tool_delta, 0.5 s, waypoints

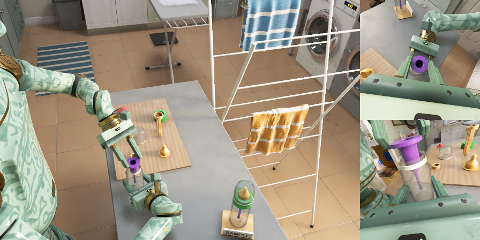R -143 852 691, -58 22 79, 81 0 59, 56. L -142 752 689, 50 71 -50, -70 -1 -72, 43. Base. Camera 899, 1 65 76, 100 -1 0

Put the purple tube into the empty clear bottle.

R498500500500500501491 L488500511501500499514
